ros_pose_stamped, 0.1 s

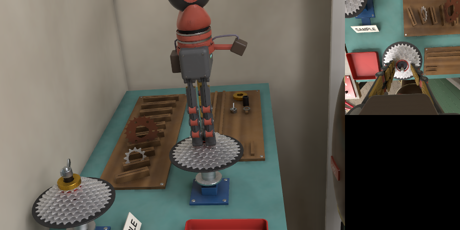R 469 40 146, -1 0 -100, -9 -100 1, 50. Base. Camera 445 867 577, 9 -90 -43, -99 -4 -12
pose: {position: {x: 0.4691, y: 0.0405, z: 0.1463}, orientation: {x: 0.999, y: -0.047, z: -0.006, w: 0.003}}
gripper: {position: 0.0504}
base: {forward: 0.0000, left: 0.0000, turn_left: 0.000}

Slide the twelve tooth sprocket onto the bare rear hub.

pose: {position: {x: 0.4699, y: 0.0406, z: 0.1552}, orientation: {x: 0.999, y: -0.045, z: -0.006, w: 0.003}}
